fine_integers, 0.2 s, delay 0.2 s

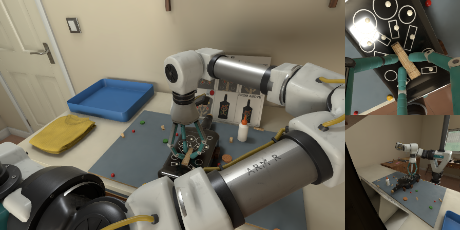R 442 -134 93, 0 0 -100, -82 -58 -1, 19, tips 0 -15 198, 16 9 199, -13 7 198. Camera 5 -362 576, 71 44 -55, 48 -87 -7
44176,-13415,9265,-27850,14434,-27,1883,0,-1471,19841,1609,921,19875,-1261,651,19796

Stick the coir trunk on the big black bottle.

44229,-13384,9254,-27846,14456,-4,2327,0,-1674,19848,1858,1038,19879,-1532,701,19819
